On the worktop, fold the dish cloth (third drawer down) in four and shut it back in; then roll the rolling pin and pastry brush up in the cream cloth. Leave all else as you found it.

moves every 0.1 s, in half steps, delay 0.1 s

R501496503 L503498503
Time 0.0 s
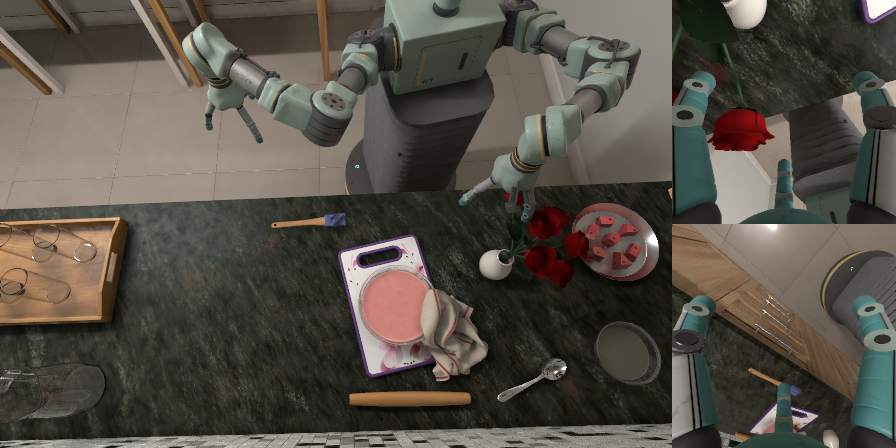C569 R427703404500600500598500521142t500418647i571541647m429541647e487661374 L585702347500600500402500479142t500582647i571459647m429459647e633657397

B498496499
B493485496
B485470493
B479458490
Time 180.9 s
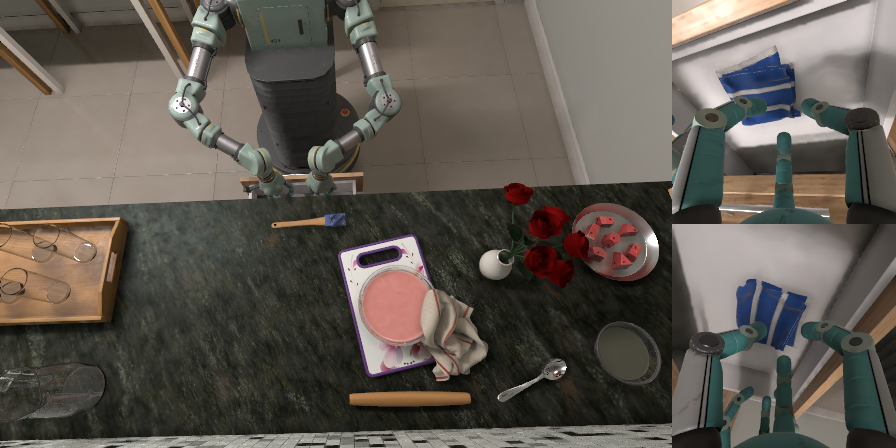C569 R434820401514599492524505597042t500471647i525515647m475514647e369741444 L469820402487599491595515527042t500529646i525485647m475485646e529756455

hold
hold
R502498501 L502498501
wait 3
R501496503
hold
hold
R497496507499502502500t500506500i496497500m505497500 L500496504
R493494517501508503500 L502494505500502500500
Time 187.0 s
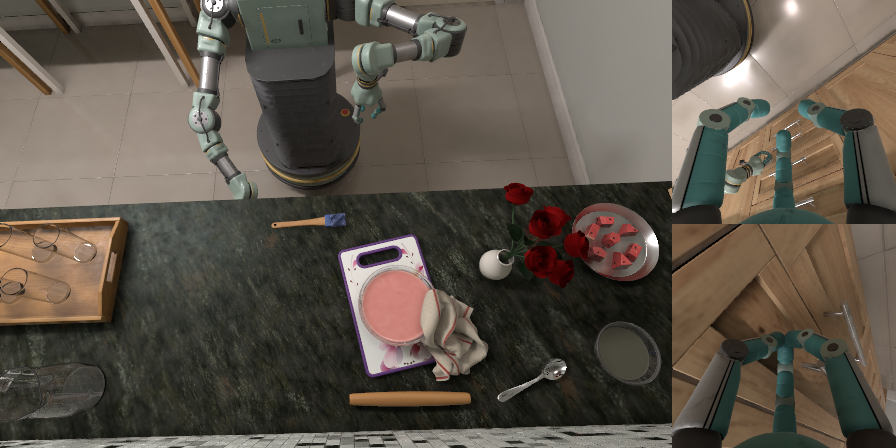C569 R416842361518577439587517547002t500492646i509505646m494506647e373765452 L512756446500600500599500485035t500526647i522487646m478487646e572711480

R494472601516506519500t500487500i511507501e443460497
R490462619519506523500t500495500m493503500
R478448625522504521500i502500500
R464432623523500518500t500501500
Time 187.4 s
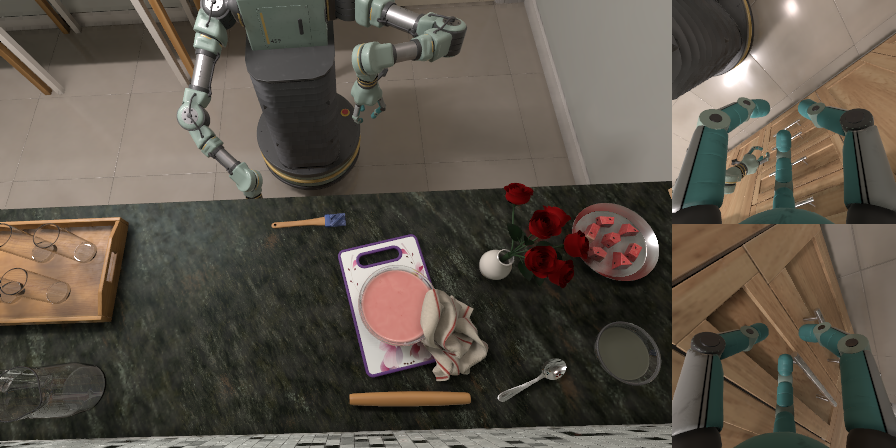C569 R416839374509583445586521546038t500473646i522514647m478515647e365760452 L512756447500600500599500485035t500526647i522487646m478487646e572711480

R448414615523498513500m500499500
R433402609522494509500e405412518
R426392604522494504500e402402526
R421386602523492503500e399404537
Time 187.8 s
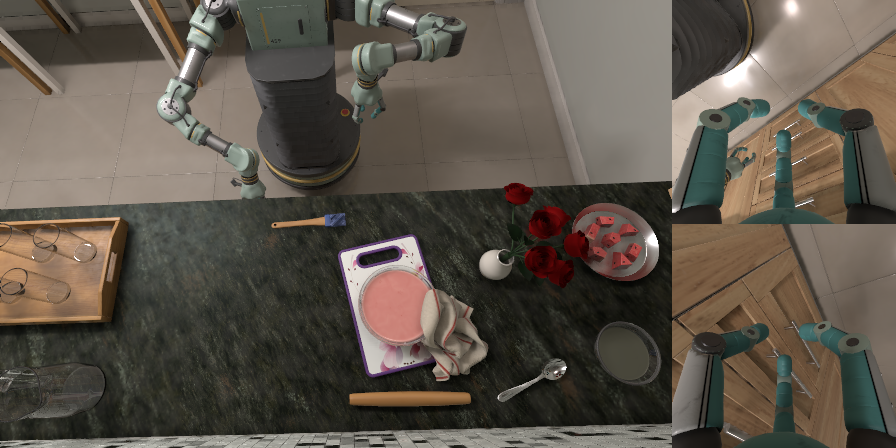C569 R409828393502589454584523549037t500473646i523514647m477514647e352749453 L512756447500600500599500485035t500526647i522487646m478487646e572711480

R421384602523492503500i499499500m501499500e402408547
R419384601523492503500e407414556
R422384600523492503500e414412560
R422384600523492503500e417418568
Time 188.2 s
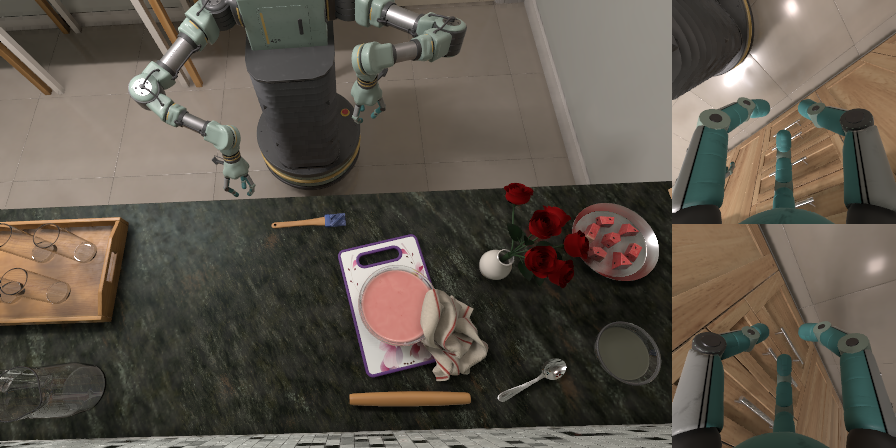C569 R397811408502593464582519554036t500474646i522513647m478513647e336734460 L512756447500600500599500485035t500526647i522487646m478487646e572711480

R422384600523492503500e422422577 Le499502497
R422384600521490502500
R422384600521490502500
R422384600521490502500
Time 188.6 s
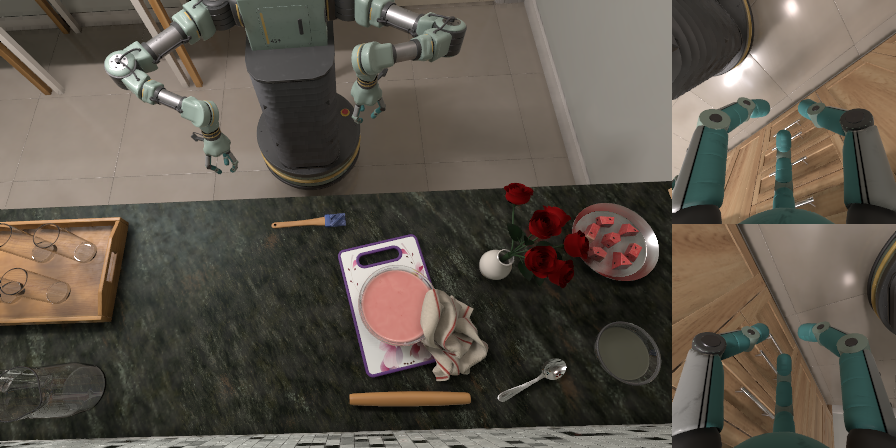C569 R383792426502597476579513560036t500474646i522513647m478513647e320719475 L512756447500600500599500485035t500526647i522487646m478487646e572712480

R422384600523492503500
R422382600523492503500
R422382598523492503500
R425384597521492502500
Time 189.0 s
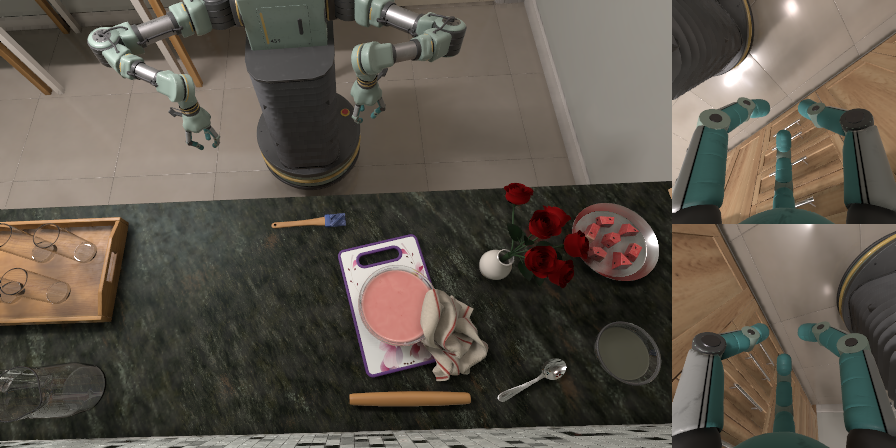C569 R372776439501599486577508564036t500474646i522513647m478513647e313714486 L512756447500600500599500485035t500526647i522487646m478487646e572712480

R432394591519492501500
R440406581517492500500
R454428561514494501500
R468448543
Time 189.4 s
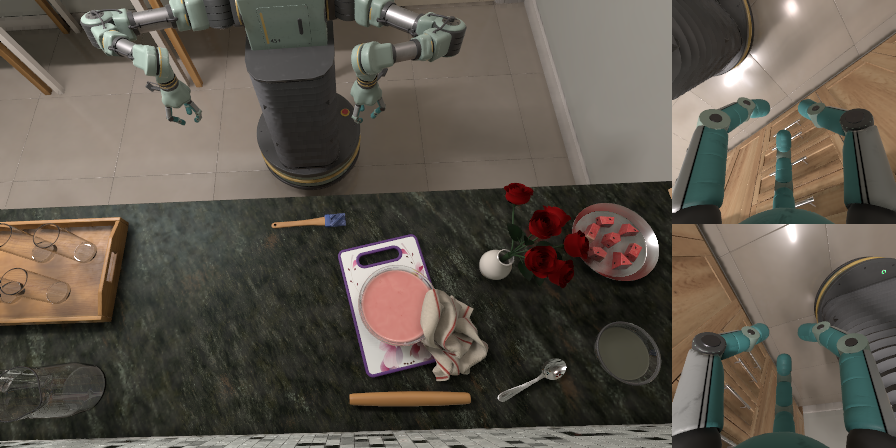C569 R361760454500600495574503567036t500474646i522513647m478513647e306711501 L512756447500600500599500485035t500526647i522487646m478487646e572712480

R483468526
R493482512504498501500
hold
hold
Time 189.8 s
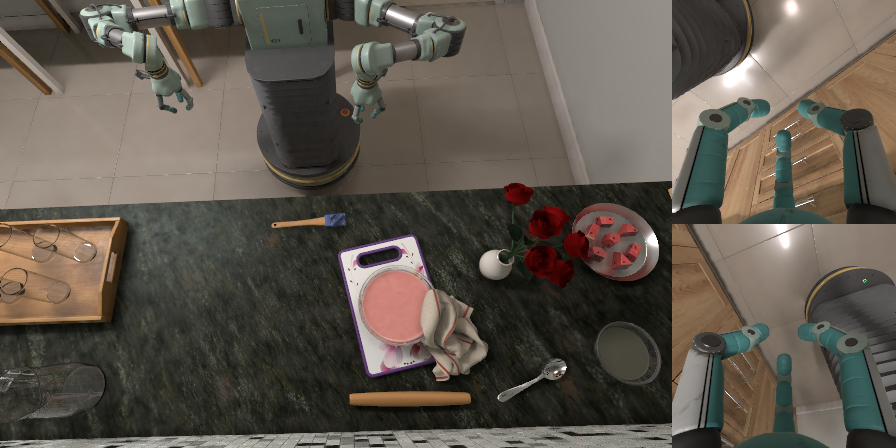C569 R356754459500600499573500568036t500474646i522513647m478513647e305711505 L512756447500600500599500485035t500526647i522487646m478487646e572712480

hold
hold
R501496503 L501494503
R501488503e500486500 L501488503e499488497
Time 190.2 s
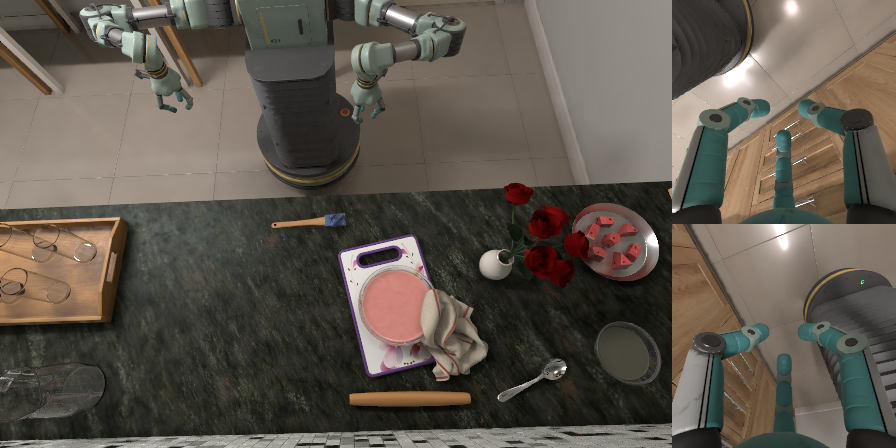C569 R356754459500600500573500569036t500474646i522513647m478513647e305710504 L512756447500600500599500485035t500526647i522487646m478487646e572712480

R501476503e500474500 L501476503e499476497
R501460503e500458500 L502462501e499462497
R501448503e500448500 L501450503e499450497
R499436502e501440498 L501438503e499440497
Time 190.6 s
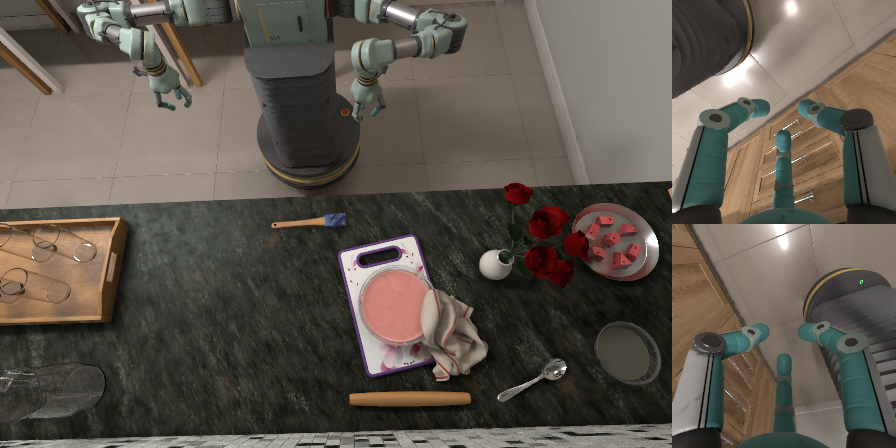C569 R356750459500600500573500569036t500474646i522513647m478513647e305707505 L512753447500600500599500485035t500526647i522487646m478487646e572709480

R499426502e501434498 L501426503e497432497
R499422502e501430496 L501422503e497430497
R501428503e501432496 L500426500e497432497
R501430503e501434496 L499430502e497434497
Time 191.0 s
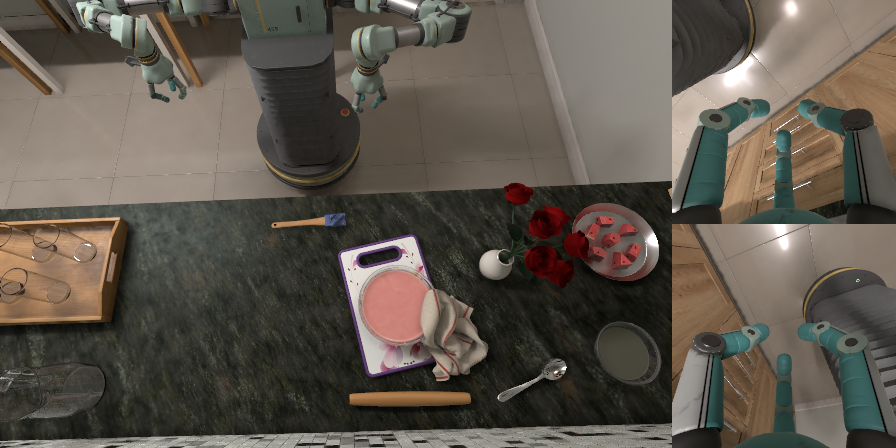C569 R356739459500600500573500569036t500474646i522513647m478513647e305698505 L512742447500600500599500485035t500526647i522487646m478487646e572699480

R501434503e501436498 L501434503e497438497
R502438501e501438498 L501440503e499442497
R502440501e501440498 L501440503e499442497
R502440501e501442498 L501440503e499442497
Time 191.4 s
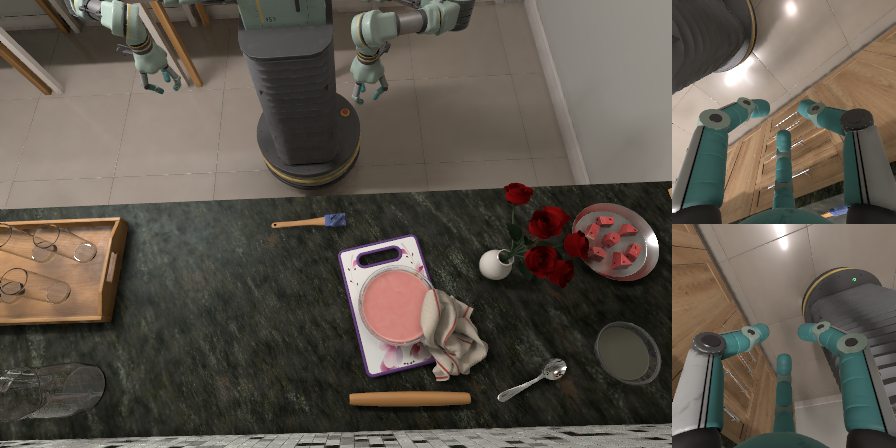C569 R356729459500600500573500569036t500474646i522513647m478513647e305688505 L512732447500600500599500485035t500526647i522487646m478487646e572689480

R501442503e501444498 L501442503e499444497
R501440503e501444498 L502442501e499444497
R501444503e501446498 L502446501e499448497
R501448503e501448498 L502448501e499450497
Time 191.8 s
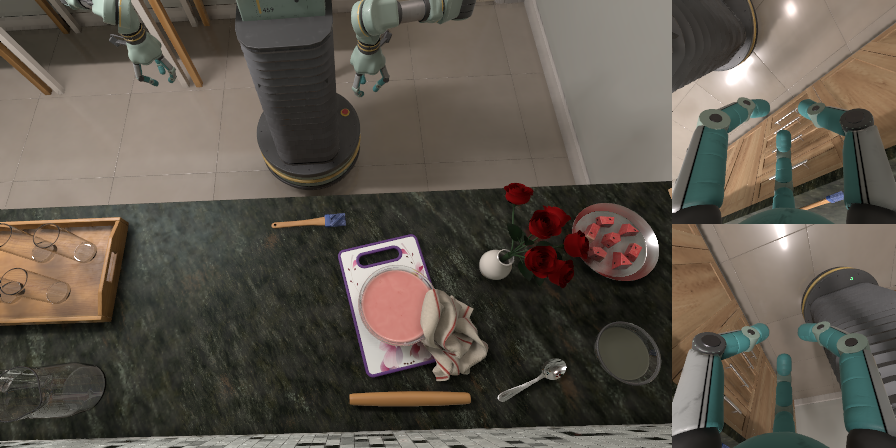C569 R356720459500600500573500569036t500474646i522513647m478513647e305679505 L512723446500600500599500485035t500526647i522487646m478487646e572680480

R501448503e501450498 L501448503e499450497
R501448503e501450498 L501448503e499450497
R501448503e501450498 L501450503e499452497
R501448503e501450498 L501450503e499452497
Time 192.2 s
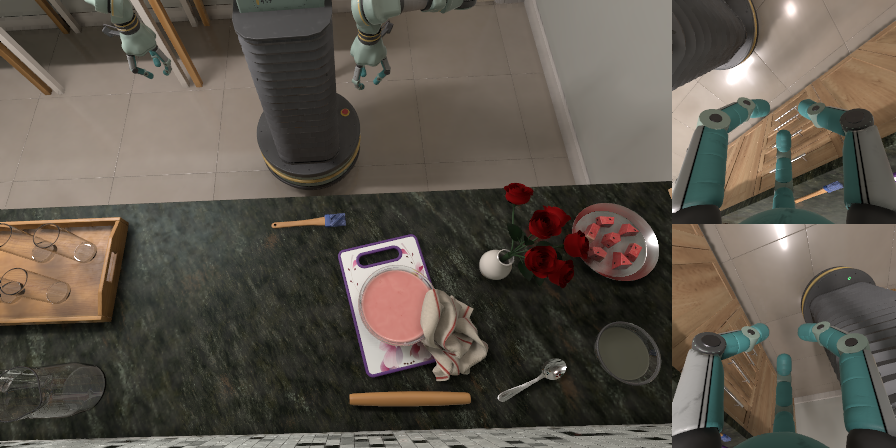C569 R356713459500600500573500569036t500474646i522513647m478513647e305671505 L512715446500600500599500485035t500526647i522487646m478487646e572672480

R501450503e501450498 L501450503e499452497
R501450503e501450498 L501450503e499452497
R501454503e501452498 L501454503e499454497
R501462503e498456499 L501464503e499460497
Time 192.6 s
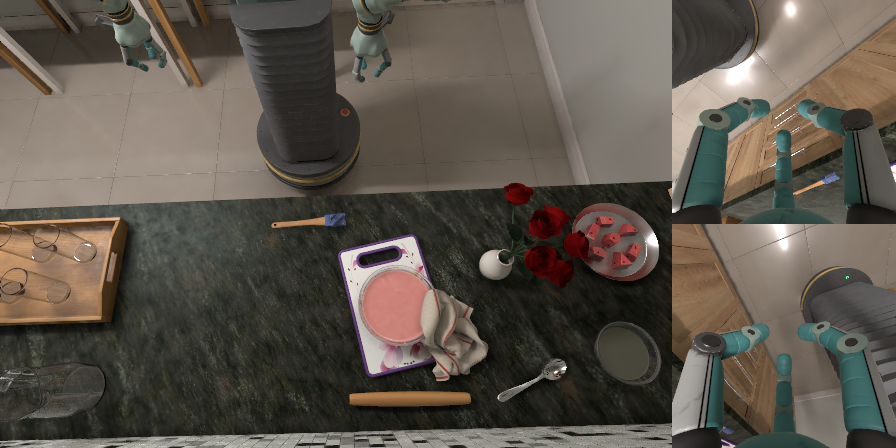C569 R356705459500600500573500569036t500474646i522513647m478513647e305663505 L512708446500600500599500485035t500526647i522487646m478487646e572664480

L501476503
hold
hold
hold
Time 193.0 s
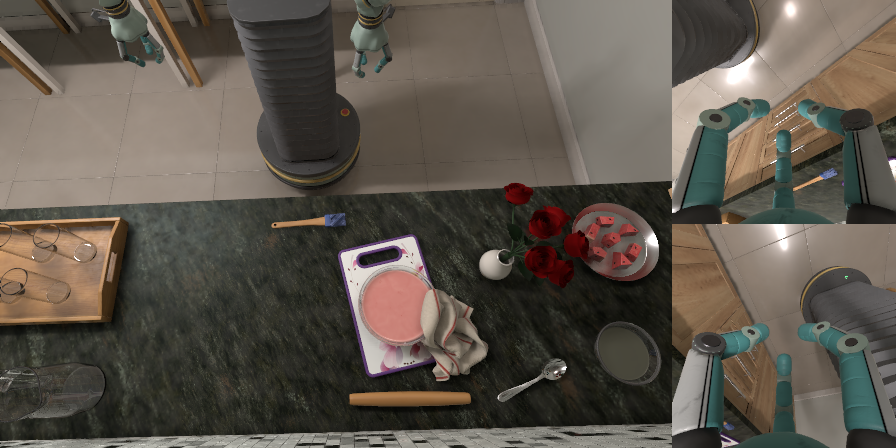C569 R356702459500600500572500569036t500474646i522513647m478513647e305658505 L512704446500600500599500485035t500526647i522487646m478487646e572659480

hold
B501500501
B504501505
B510502511
R503496499 B516503518
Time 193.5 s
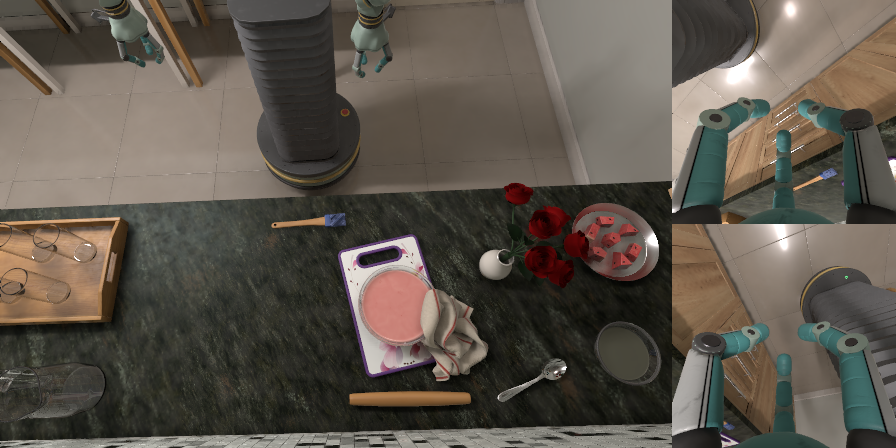C569 R357702459500600500572500569036t500474646i522513647m478513647e306658504 L513704447500600500599500485035t500526647i522487646m478487646e573659481

B522505525
B528507532
R503496499500500500500 B533508538
B538509543
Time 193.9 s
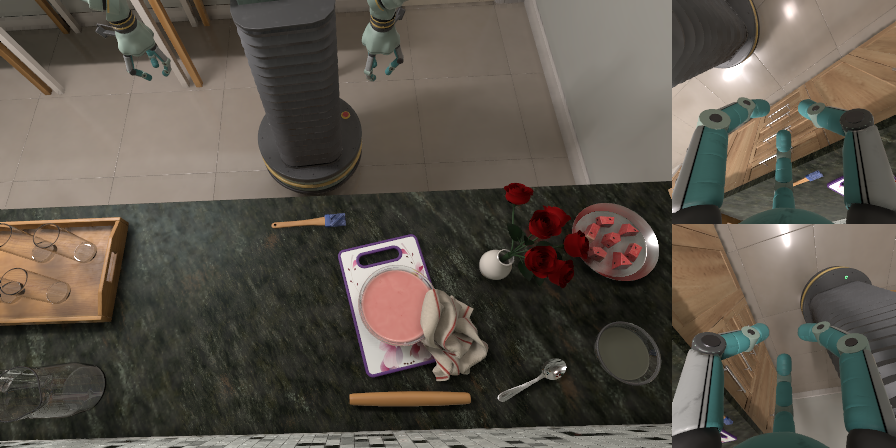C569 R365702444500600500567500574036t500474646i522513647m478513647e311658486 L521704443500600500600500492035t500526647i522487646m478487646e579659481

B542510548
B547511553
B550513558
B553514562
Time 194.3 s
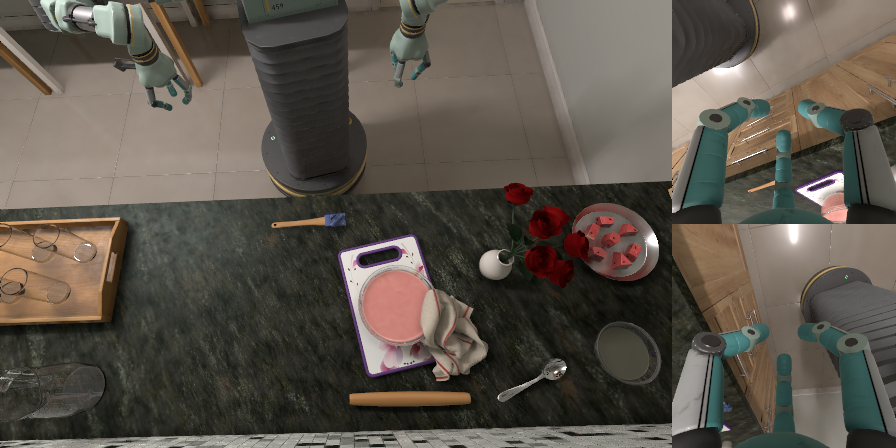C569 R384702418500600500557500582036t500474646i522513647m478513647e325658452 L539704437500600500600500506035t500526647i522487646m478487646e591659483

B556515565
B558515567
R502496505 B560516568
B560516569
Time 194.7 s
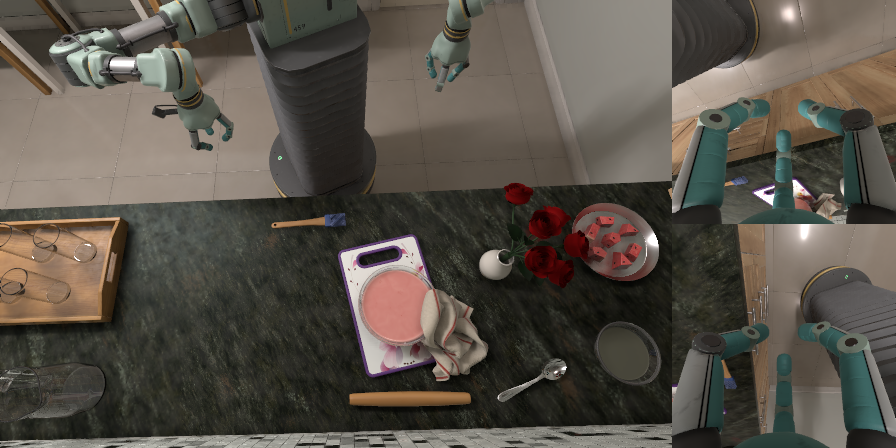C569 R416702386500600500541500591036t500474646i522513647m478513647e352658409 L565704434500600500597500524035t500526647i522487646m478487646e608659488

B561516570
B560516570
B559516569
B558515567
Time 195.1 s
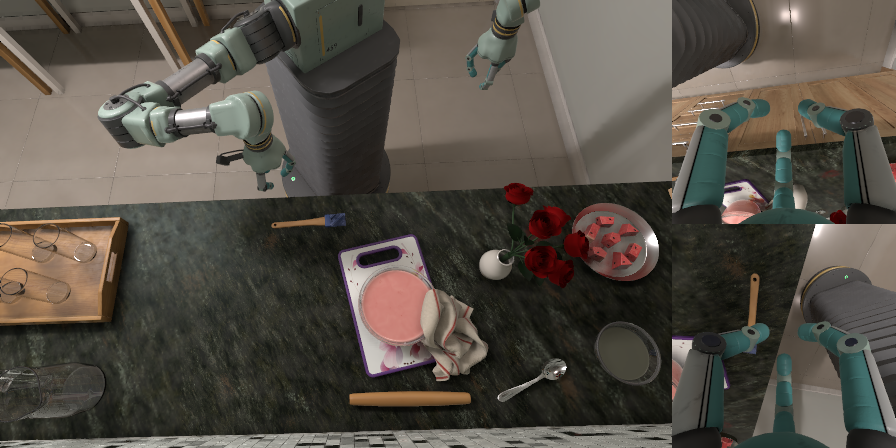C569 R457702359500600500522500598036t500474646i522513647m478513647e389658369 L593704435500600500590500543035t500526647i522487646m478487646e624659498

B556514564
L499498504 B553514561
B550513557
B546512553
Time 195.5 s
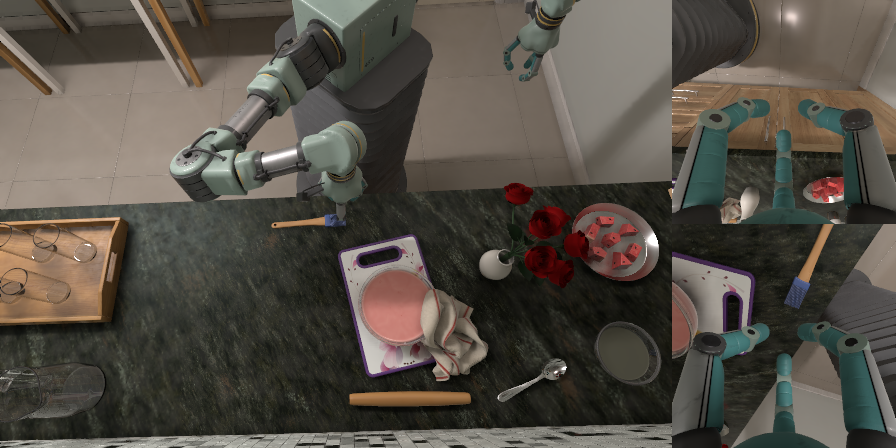C569 R504702340500600500501500600036t500474646i522513647m478513647e440658333 L621704443500600500580500560035t500526647i522487646m478487646e640659512

B542510549
B537509543
B532507537
B527506531
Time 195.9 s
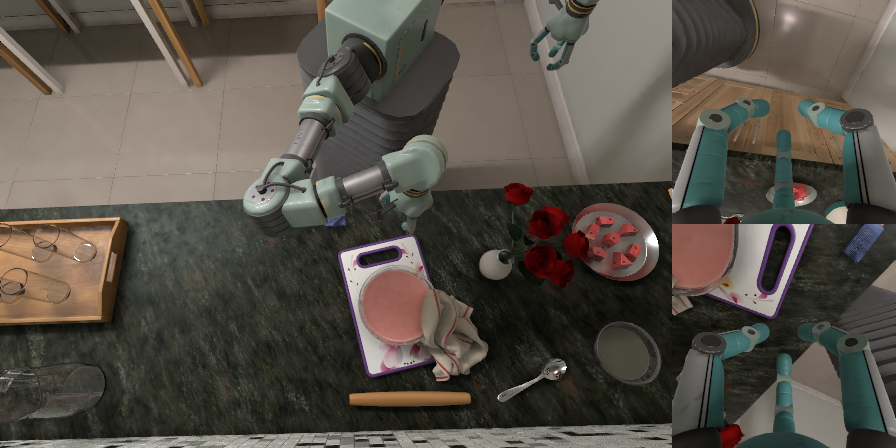C569 R533702334500600500489500599036t500474646i522513647m478513647e465658321 L637704450500600500572500570035t500526647i522487646m478487646e646659519

B522505525
B516504518
B509502511
hold
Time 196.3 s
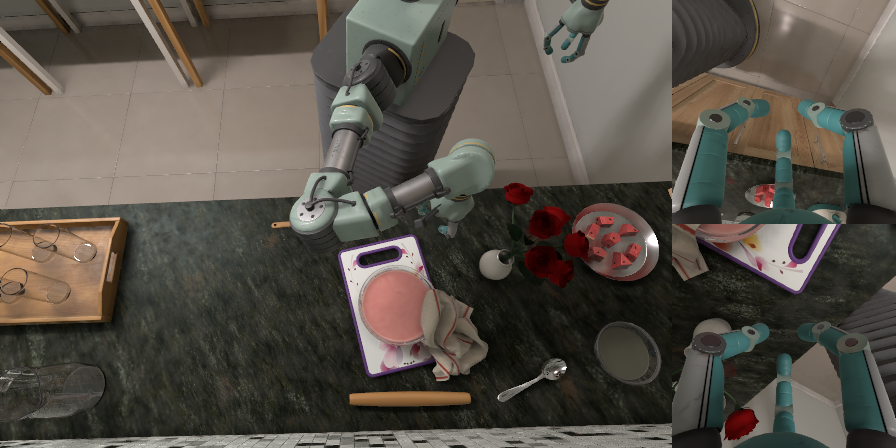C569 R551702332500600500482500598036t500474646i522513647m478513647e484658314 L646704456500600500566500575035t500526647i522487646m478487646e650659525

hold
hold
hold
hold
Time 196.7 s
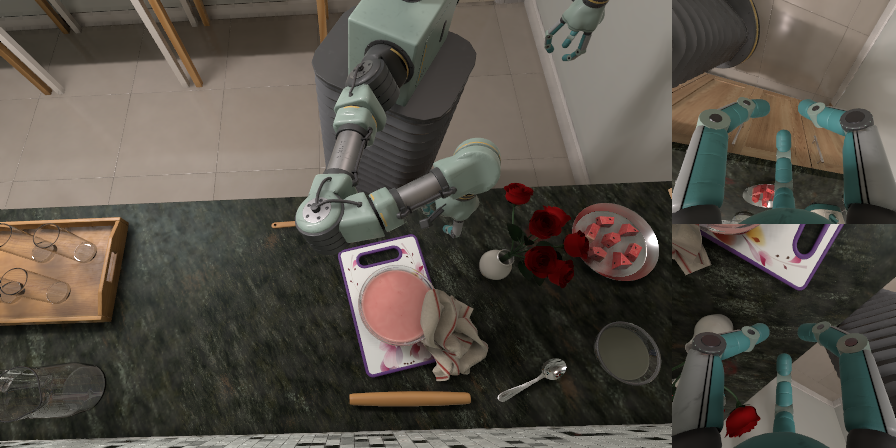C569 R552701332500600500481500598036t500474646i522513647m478513647e486658313 L646704457501600500566500575035t500526647i522487646m478487646e650659526

hold
hold
hold
hold
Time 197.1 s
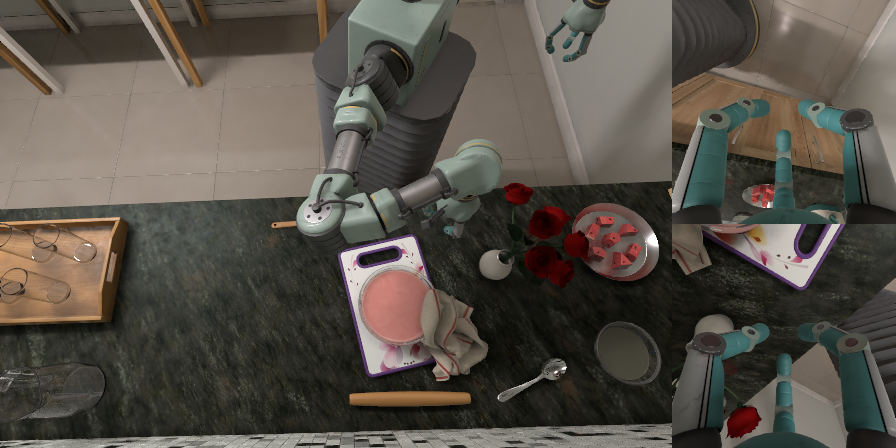C569 R553702332500600500481500598036t500474646i522513647m478513647e486658313 L647704456500600500566500575035t500526647i522487646m478487646e650659525

R496498490i499500500
R495498474498498499500t500503499i495497498m505497498
R494498444497496501500t500502501i499499500m501499500
R491498415496492500500t500503499i495497498m505497498
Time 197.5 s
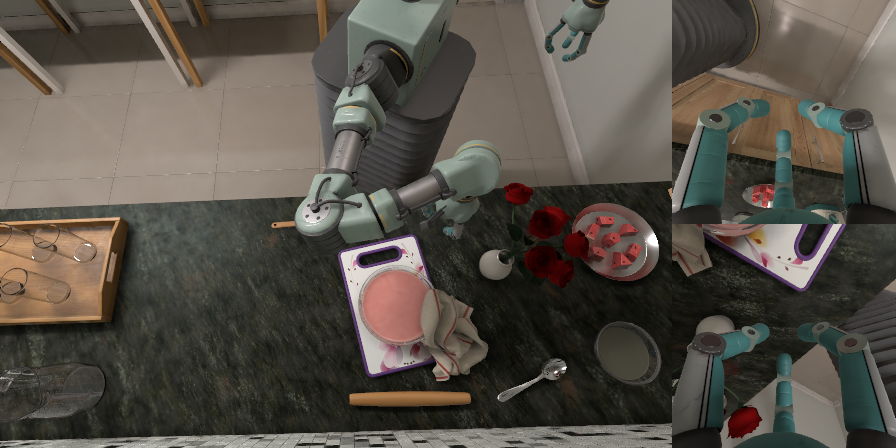C569 R552702330500600500481500598034t500474646i521512646m479512646e486658313 L647704457500600500566500575035t500526647i522487646m478487646e650659525

R487498381496490500500t500500501i502501501m499501501
R483500358494488500500
R480500344494486500500
R481500337492486499500
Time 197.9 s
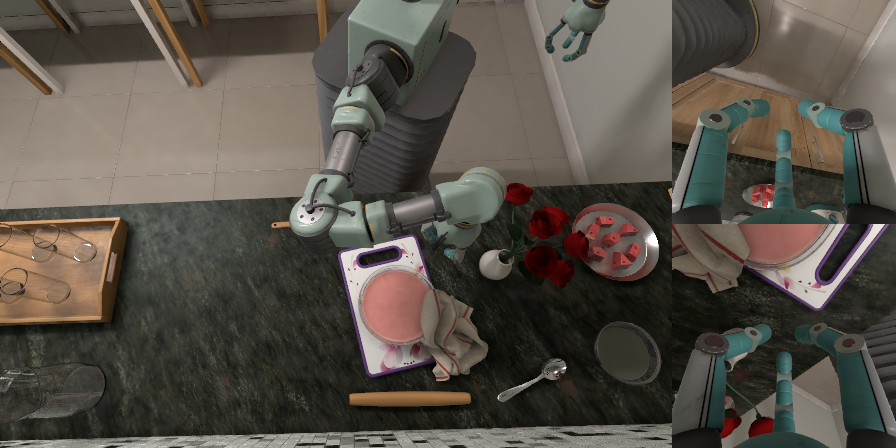C569 R551702315500600498476502597031t500476647i520511646m480512646e483660314 L647704456500600500566500575035t500526647i522487646m478487646e650659525

R482506338491486501500m499500500
R487514342491488501500
R493526351494488500500
R498538359496488500500e550484488
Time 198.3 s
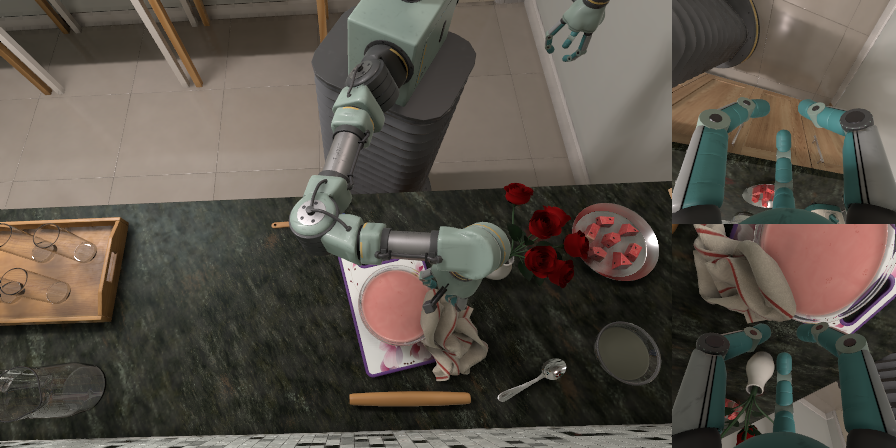C569 R549703289500600495469505595033t500475647i521512647m479512647e483661314 L647704456500600500566500575035t500526647i522487646m478487646e650659525

R502550365498490499500
R506556371498490499500
R508556383498492499500
R508550400498494499500
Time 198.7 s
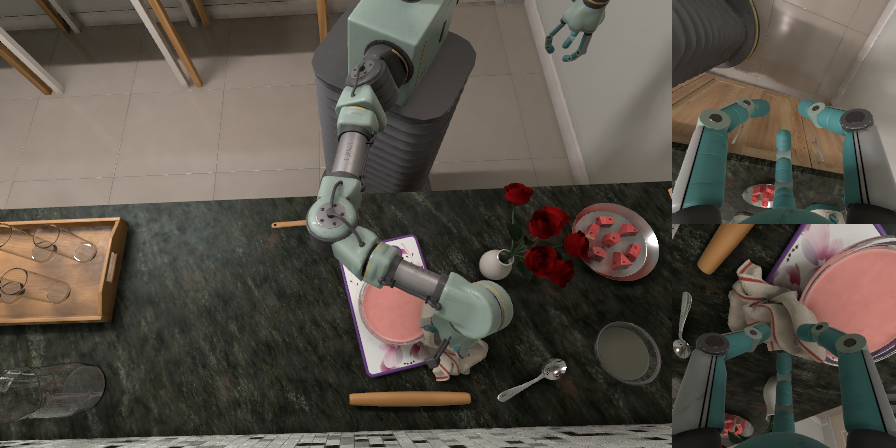C569 R549710267501600495464505593033t500475647i521512647m479512647e491659312 L647704456500600500566500575035t500526647i522487646m478487646e650659526

R509538424498496499500
R505526448498496499500
R504512474
R500504489 L499498504
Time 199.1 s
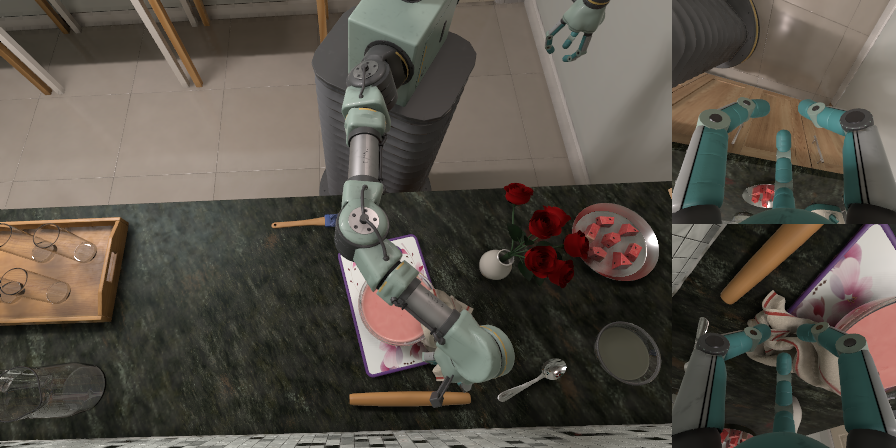C569 R550717253501600495461505592033t500475647i521512647m479512647e503660310 L647704456500600500566500575035t500526647i522487646m478487646e650659526

hold
hold
hold
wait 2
R500496504
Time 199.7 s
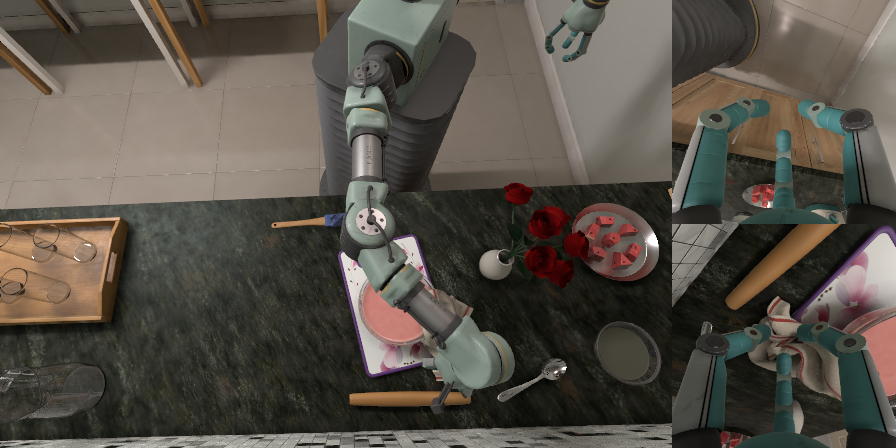C569 R550719251501600495460505592033t500475647i521512647m479512647e505660310 L647704456500600500566500575035t500526647i522487646m478487646e650659526

R500494506
hold
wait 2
R497506501t500501500i499499500m501499500
R494516498503500499500t500505498i494497498m505497498
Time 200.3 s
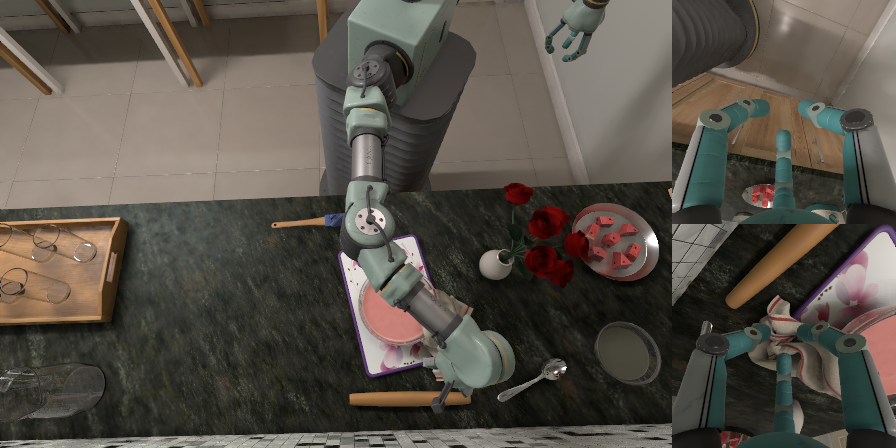C569 R550718252501600495460505592033t500475647i521512647m479512647e505660310 L647704456500600500566500575035t500526647i522487646m478487646e650659526

R488538493t500501500i499500500m501500500
R482558486504500500500t500501500i499500500
R480576486i502501501m499501501
R482582486504500501500
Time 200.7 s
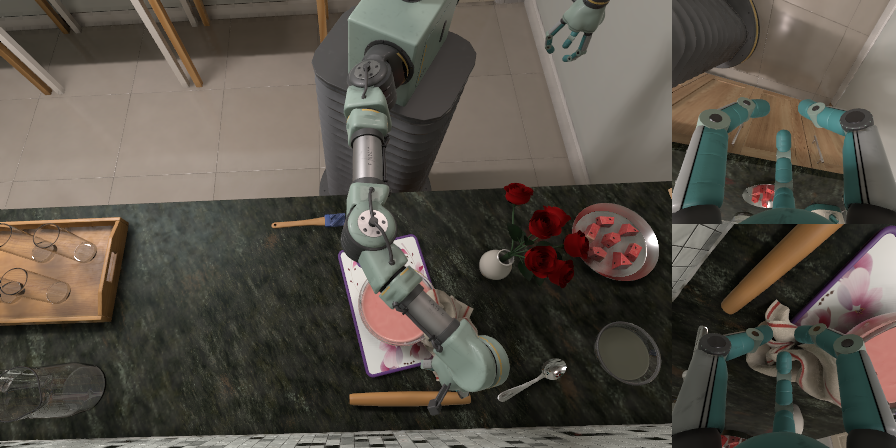C569 R549723250501600496460504592028t500478646i519511646m481511646e506662309 L647704456500600500566500575035t500526647i522487646m478487646e650659526

R490578492
R500566496502500501500
R510548502
R514532503
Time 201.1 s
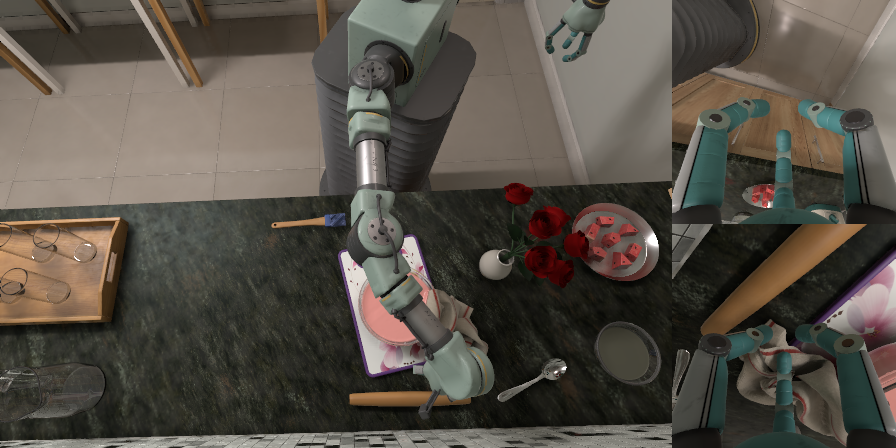C569 R547736248500600498460502592029t500478646i519511647m481512647e509668309 L647704456500600500566500575035t500526647i522487646m478487646e650659526

R514518503
R511508504
hold
R503500503
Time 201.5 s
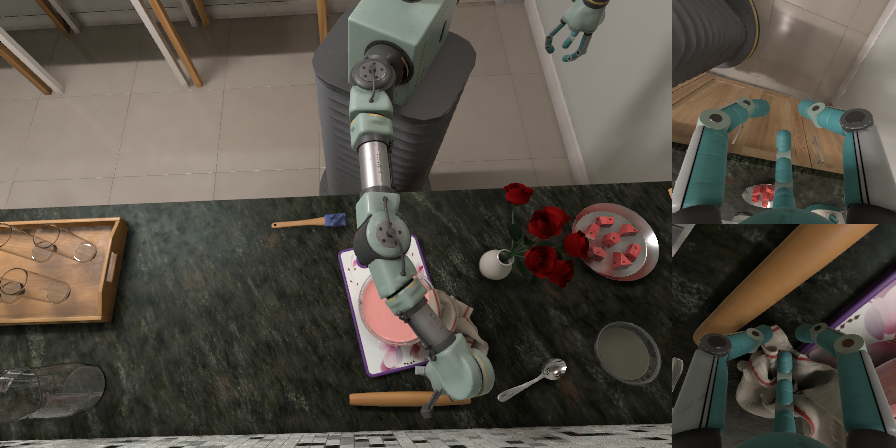C569 R549740248501600498460502592028t500478646i520511647m482511646e512671309 L647704456500600500566500575035t500526647i522487646m478487646e650659526

Rm497501501
hold
Rm496501501
hold
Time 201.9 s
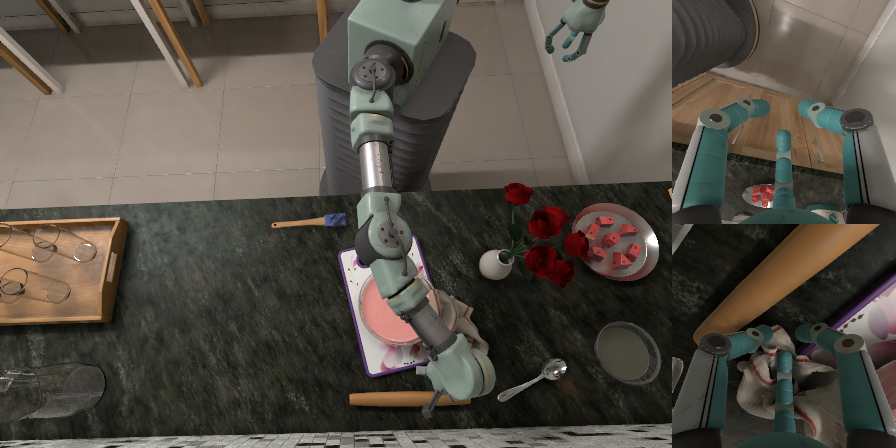C569 R550741248501600499460502592027t500478646i520511647m483510646e513671309 L647704456500600500566500575035t500526647i522487646m478487646e650659526

Rm495501502
R499498504m495502502
R499500504
hold
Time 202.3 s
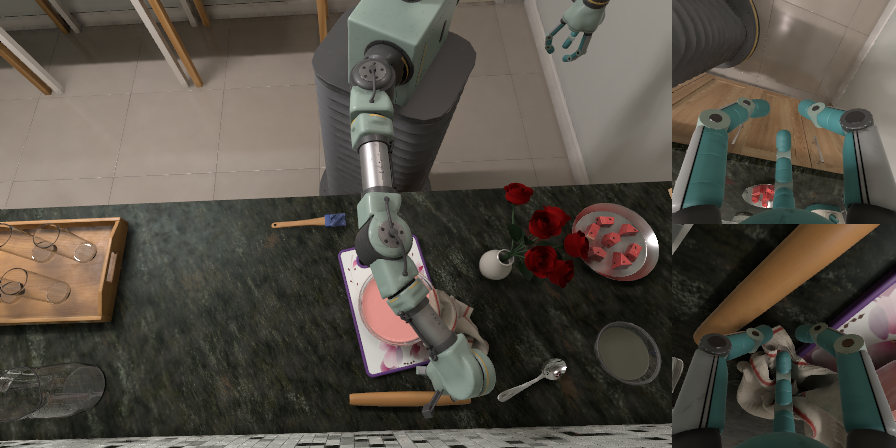C569 R550741248501600498460502592028t500478646i520511647m481510646e513671309 L647704456500600500566500575035t500526647i522487646m478487646e650659526

Rt500503500i497498500m501500501
Rt500505500i495497500m503499501
Rt500505500m504499501
Rt500505500i495497500m504499500
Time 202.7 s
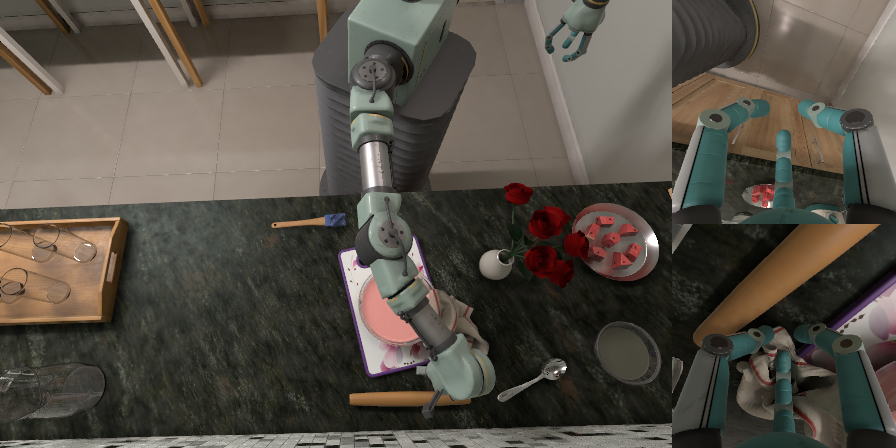C569 R550741248501600499460502592024t500480647i517510647m483509646e513671309 L647704456500600500566500575035t500526647i522487646m478487646e650659526

Rt500505500i495497500m505498500
R499500504t500505500i495497500m504498500
Rt500505500i495497499m504498500
Rt500505500i495497499m504498500
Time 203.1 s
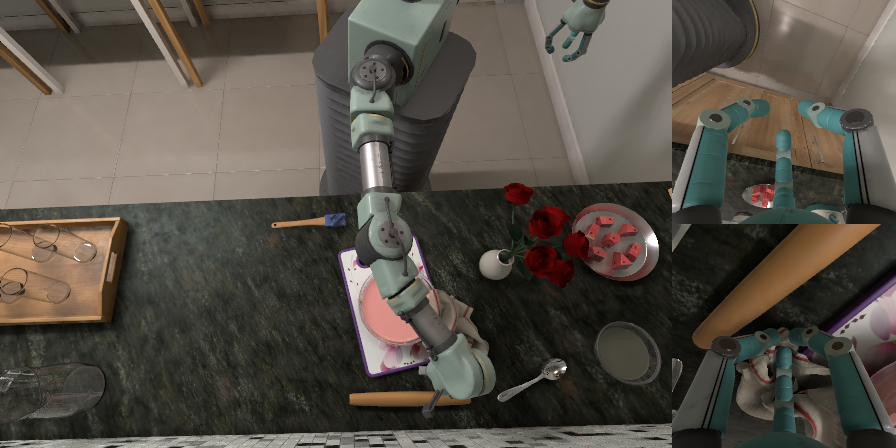C569 R550741248501600498460502592011t500487647i512507647m488507647e513671309 L647704456500600500566500575035t500526647i522487646m478487646e650659526

R499498504t500505500i495497500m504498500
R499500504t500505500m504497500
Rt500505500i496497500m504497500
Rt500506500i495497500m505497500
